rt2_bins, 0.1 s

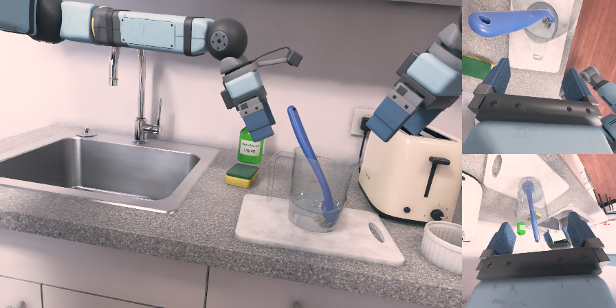R 707 -22 1156, -4 47 -88, -100 -9 0, 94. L 646 200 1103, 36 -35 -87, -71 -71 0, 94. Camera 207 -271 1234, 59 76 -29, 80 -59 10

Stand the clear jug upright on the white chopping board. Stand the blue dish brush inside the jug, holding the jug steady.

0 128 127 128 128 128 128 0 126 130 135 128 128 128 0
